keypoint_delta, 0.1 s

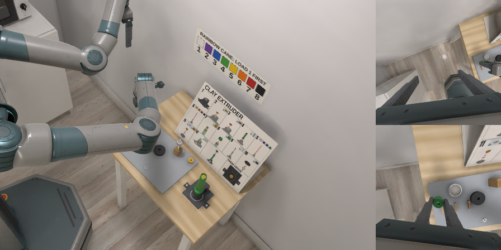R -28 1363 984, 1 100 0, 46 0 -89, 34. L -153 1124 1271, 0 100 0, 52 0 -85, 128. Base. Camera 1434, 11 81 58, 99 -13 0

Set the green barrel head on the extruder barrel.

R523439474501499493495499504 L500500500500500500500500500
